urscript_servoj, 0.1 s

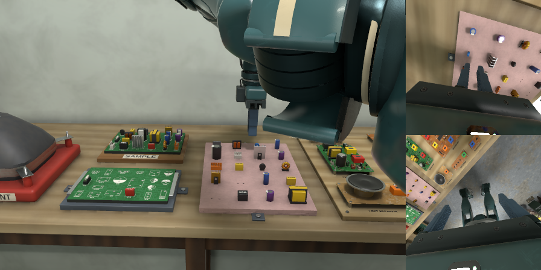R joints 131 20 -93 96 -50 97 -102, 352 -27 372, 0 0 -100, 0 -100 0, 110. L joints -62 125 29 75 119 -61 -56, 486 480 60, -1 0 -100, -86 -52 1, 18. Torso joints 332. Base. Camera -282 120 372, 78 52 -36, 55 -83 0
servoj([2.2903, 0.3413, -1.6154, 1.6778, -0.8745, 1.6897, -1.7763]) # right
rq_move(0) # right
servoj([-1.0749, 2.1824, 0.4983, 1.3063, 2.0687, -1.0614, -0.9691]) # left
rq_move(214) # left
set_torso([0.332])
set_base([0.000, 0.000, 0.0000])

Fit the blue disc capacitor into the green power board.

servoj([2.2880, 0.3433, -1.6166, 1.6843, -0.8761, 1.6849, -1.7739]) # right
servoj([-1.1606, 2.2984, 0.4424, 1.1979, 2.2189, -0.9798, -1.0378]) # left
set_torso([0.334])
set_base([0.000, 0.000, 0.0001])
